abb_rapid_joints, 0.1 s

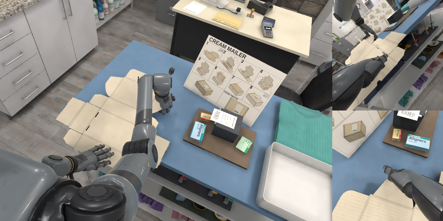R joints 47 7 -16 47 18 -74 131, 742 -143 925, 42 58 -70, -12 -73 -68, 0, tips 67 95 80, 27 81 105, 6 85 111, -16 79 106. L joints 9 36 -80 117 -23 -67 73, 324 -15 862, 4 -2 -100, -94 34 -5, 28, tips 58 -103 74, 33 -143 96, 6 -152 103, -22 -144 97. Torso joints 787. Base. Camera 15 -315 1767, 62 10 -78, 31 -94 12
T_ROB_R: MoveAbsJ [47.4,7.5,-16.4,46.7,18.3,-74.0,131.1], vmax, fine, tool0;
T_ROB_R: g_MoveTo 0.0;
T_ROB_R: Set_thumb [67.1,94.8,79.5];
T_ROB_R: Set_index [27.2,80.7,104.7];
T_ROB_R: Set_middle [5.6,85.2,110.8];
T_ROB_R: Set_ring [-15.8,78.9,105.7];
T_ROB_L: MoveAbsJ [8.9,36.0,-79.6,117.3,-23.1,-67.1,72.6], vmax, fine, tool0;
T_ROB_L: g_MoveTo 27.9;
T_ROB_L: Set_thumb [58.2,-103.1,73.9];
T_ROB_L: Set_index [33.3,-143.0,96.5];
T_ROB_L: Set_middle [5.6,-152.0,103.0];
T_ROB_L: Set_ring [-21.9,-144.0,96.9];
Set_torso [787.4];
Set_base [0.0,0.0,0.0];

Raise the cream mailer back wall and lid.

T_ROB_R: MoveAbsJ [47.2,7.5,-16.4,46.9,18.3,-74.1,131.0], vmax, fine, tool0;
T_ROB_R: Set_thumb [66.8,95.3,79.1];
T_ROB_R: Set_index [27.2,80.6,104.6];
T_ROB_R: Set_middle [5.6,85.1,110.8];
T_ROB_R: Set_ring [-15.8,79.0,105.8];
T_ROB_L: MoveAbsJ [11.9,33.1,-78.6,111.4,-25.3,-63.3,75.3], vmax, fine, tool0;
T_ROB_L: g_MoveTo 28.2;
T_ROB_L: Set_thumb [57.9,-103.2,73.8];
T_ROB_L: Set_middle [5.6,-153.6,100.9];
T_ROB_L: Set_ring [-21.9,-144.2,96.7];
